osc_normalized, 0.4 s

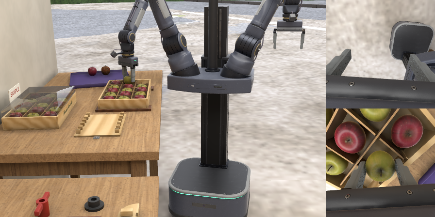R 289 -397 69, -1 0 -100, -51 -86 1, 54. L 252 400 251, 0 0 -100, 0 -100 0, 110. Base. Camera 2260 337 578, -92 -26 -31, -26 96 -3

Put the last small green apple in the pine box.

[-0.003, -0.003, -0.063, 0.000, 0.000, 0.000, 0.13, 0.000, 0.000, 0.000, 0.000, 0.000, 0.000, -1.00, 0.000, 0.000, 0.000]
